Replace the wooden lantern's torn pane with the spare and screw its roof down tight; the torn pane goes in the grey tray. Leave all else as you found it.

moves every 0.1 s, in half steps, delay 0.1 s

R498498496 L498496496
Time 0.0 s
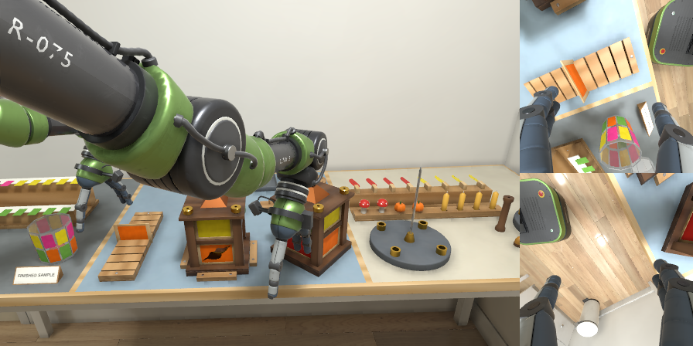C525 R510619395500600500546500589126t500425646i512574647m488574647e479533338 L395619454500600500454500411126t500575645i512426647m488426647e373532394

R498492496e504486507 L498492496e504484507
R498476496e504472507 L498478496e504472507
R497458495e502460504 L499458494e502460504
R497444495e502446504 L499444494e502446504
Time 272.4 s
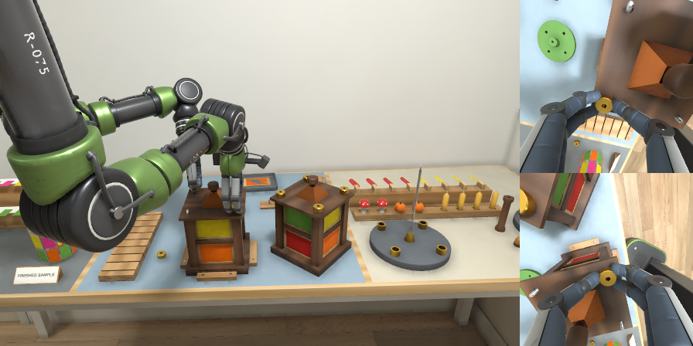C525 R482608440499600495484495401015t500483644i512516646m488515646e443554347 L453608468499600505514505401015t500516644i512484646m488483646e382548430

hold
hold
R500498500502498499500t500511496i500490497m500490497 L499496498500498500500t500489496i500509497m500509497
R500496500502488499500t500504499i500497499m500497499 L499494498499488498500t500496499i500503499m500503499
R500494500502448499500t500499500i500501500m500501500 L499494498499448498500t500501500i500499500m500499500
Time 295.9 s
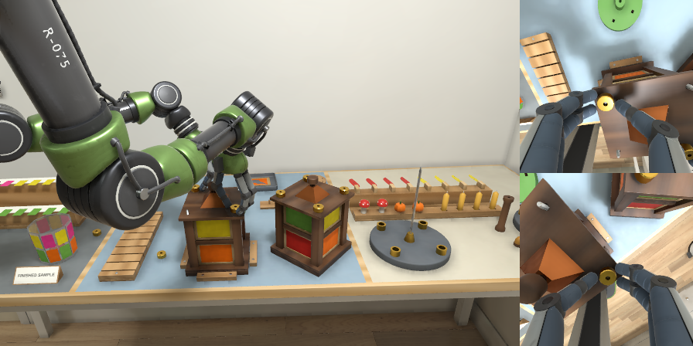C525 R481608440505600498588495452025t500479645i512521646m488522647e450552357 L453608468494600500598506481026t500522645i512479647m488479646e369552420

R496500495498436501500t500499500 L503498500502436496500t500501500
R497498497 Lt500501500
L499498498502490499500
hold
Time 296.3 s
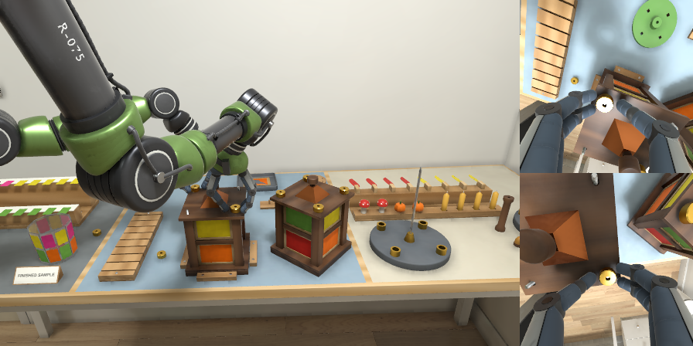C525 R481608439505600500600495497028t500477645i512522646m488522647e453550363 L454608468495600498596505527028t500523645i512478647m488478646e367553417

hold
Rt500504500i500496500m500495500 Lt500496500i500504500m500504500
R499500498500502500500t500505500i500495500m500494500 L499500498500504500500t500495500i500505500m500505500
R499500498500506500500t500505500m500494500 L499500498500506500500t500495500i500505500
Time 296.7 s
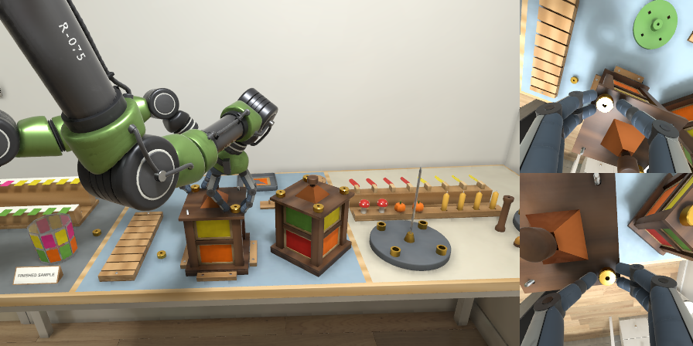C525 R481608439505600500600495499024t500479645i512520646m488520647e454550364 L453608468495600499596505528024t500521645i512480647m488480646e366553417

R497500497t500505500i500495500m500495500 L500500500500506500500t500495500i500505500m500505500
R497500497500514500500t500505498i500497499m500495498 L500500500500514500500t500496499i500503499m500503499
R499500498500552500500t500509496i500494497m500492496 L500500500500552500500t500490496i500508497m500508497
R497500500501596502500t500511495i500492497m500490496 L500500497499596498500t500484493i500513495m500513495
